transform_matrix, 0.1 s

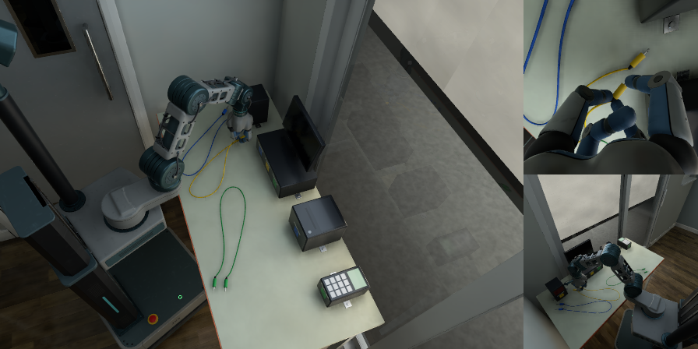R 606 25 860, -3 -1 -100, 16 -99 0, 2, tips 0 -8 156, 45 0 157, 0 13 155, 24 0 98. Base. Camera -66 -757 2124, 41 38 -83, 74 -67 5
matrix: 0.986 0.163 -0.035 0.606 0.163 -0.987 -0.006 0.025 -0.035 0.000 -0.999 0.860; gripper: 0.002; thumb: 0.000 -0.008 0.156; index: 0.045 0.000 0.157; middle: 0.000 0.013 0.155; ring: 0.024 0.000 0.098
base: 0.000 0.000 0.000

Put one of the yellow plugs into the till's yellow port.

matrix: 0.986 0.163 -0.038 0.605 0.163 -0.987 -0.006 0.025 -0.038 0.000 -0.999 0.861; gripper: 0.000; thumb: 0.000 -0.003 0.153; middle: 0.000 0.005 0.150; ring: 0.023 0.000 0.098
